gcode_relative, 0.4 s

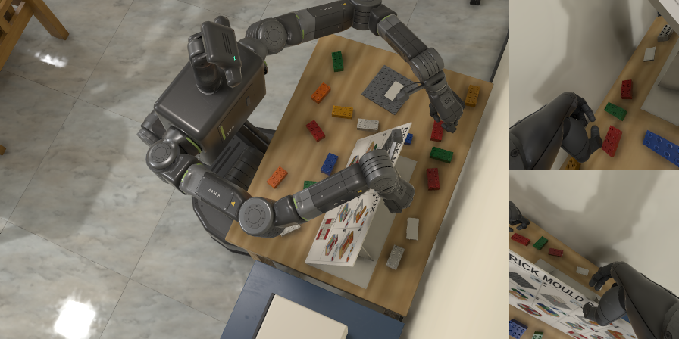R 562 39 273, -38 -2 -93, 91 19 -37, 35, tips 15 22 124, 24 72 125, 6 72 125, -10 40 66, -22 39 59. L 556 348 107, 0 0 -100, -97 26 0, 1, tips 17 -35 107, 18 -59 108, 7 -44 75, -10 -40 66, -21 -39 60. Base. Camera 752 -407 1801, -31 19 -93, 79 59 -15

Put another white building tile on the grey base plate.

T1 G91 G1 X-11.9 Y-2.7 Z-22.2 A0.0 B0.0 C0.0 S23.1
T1 M100 (thumb) 0.2 4.8 0.1
T1 M100 (index) 0.0 -5.4 0.0
T1 M100 (middle) 0.0 -7.3 0.1
T2 G91 G1 X0.0 Y0.0 Z0.0 A0.0 B0.0 C0.0 S1.0
